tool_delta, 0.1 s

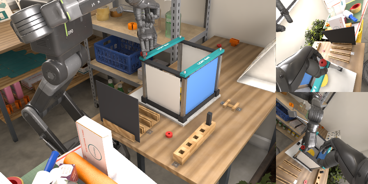R 10 402 1033, 7 100 7, 58 -9 81, 23, tips 15 28 125, 24 66 126, 7 66 126, -10 40 66, -22 39 59. L -1 559 1131, 0 100 2, -10 -2 99, 20, tips 15 -22 124, 15 -71 126, 6 -43 72, -10 -40 64, -22 -39 57. Base. Camera 1629, -3 56 83, 100 5 0

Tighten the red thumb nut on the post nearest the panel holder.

R500500500t500500500i500500500m500500500r500501499l500500500 L501499500500501447499t500500500i500501500m500500501r500500501l501500502 B500500500
